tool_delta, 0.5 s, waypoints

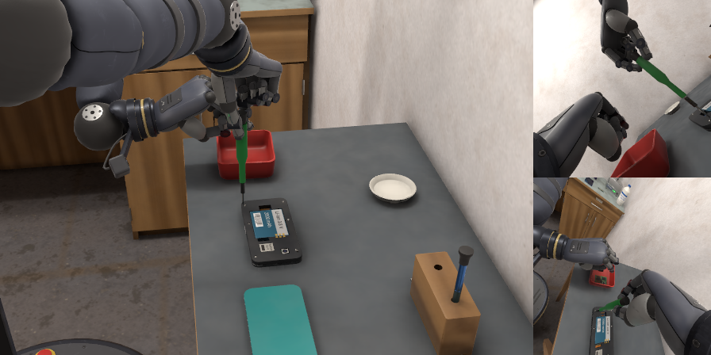R -37 463 820, 5 100 -1, 33 0 94, 1, tips 15 37 124, 17 61 125, 7 45 63, -10 43 56, -22 42 51. L -36 528 937, 85 49 20, -51 86 5, 0, tips 21 -44 81, 17 -48 124, 6 -44 74, -10 -40 66, -23 -38 60. Base. Camera 1489, 0 56 83, 100 1 0

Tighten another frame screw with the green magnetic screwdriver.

R497502500496500421499t504519493i502483494m500500500r500499500l501499501 L500500500t500500500i500500501m500500501r500500500l500500500 B501500500
